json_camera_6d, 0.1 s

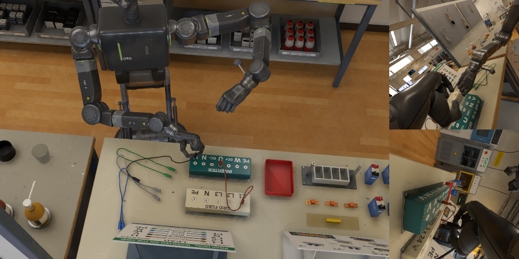R 8 119 1807, 32 94 -10, 94 -31 12, 1, tips 17 35 106, 19 56 108, 7 45 63, -10 43 56, -22 42 51. L 118 -80 1777, -33 71 62, 68 -27 68, 10, tips 17 -29 106, 17 -65 108, 6 -43 74, -10 -40 66, -21 -39 60. Base. Camera 1716, 1 -53 -85
{"right": {"position": [0.008, 0.119, 1.807], "rotation": [-0.085, 0.130, 0.988, 0.942, -0.313, 0.122], "gripper": 0.001, "thumb": [0.017, 0.035, 0.106], "index": [0.019, 0.056, 0.108], "middle": [0.007, 0.045, 0.063], "ring": [-0.010, 0.043, 0.056], "little": [-0.022, 0.042, 0.051]}, "left": {"position": [0.118, -0.080, 1.777], "rotation": [-0.648, -0.651, 0.395, 0.684, -0.269, 0.678], "gripper": 0.010, "thumb": [0.017, -0.029, 0.106], "index": [0.017, -0.065, 0.108], "middle": [0.006, -0.043, 0.074], "ring": [-0.010, -0.040, 0.066], "little": [-0.021, -0.039, 0.060]}, "base": [0.000, 0.000, 0.000]}

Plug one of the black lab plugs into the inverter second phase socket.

{"right": {"position": [0.008, 0.120, 1.809], "rotation": [-0.085, 0.130, 0.988, 0.942, -0.312, 0.122], "gripper": 0.000, "thumb": [0.018, 0.043, 0.102], "index": [0.020, 0.048, 0.103], "middle": [0.007, 0.045, 0.062], "ring": [-0.011, 0.044, 0.056], "little": [-0.022, 0.042, 0.050]}, "left": {"position": [0.118, -0.080, 1.777], "rotation": [-0.648, -0.652, 0.394, 0.684, -0.270, 0.678], "gripper": 0.011, "thumb": [0.017, -0.029, 0.106], "index": [0.018, -0.065, 0.108], "middle": [0.006, -0.043, 0.074], "ring": [-0.010, -0.040, 0.066], "little": [-0.021, -0.039, 0.059]}, "base": [0.000, 0.000, 0.000]}
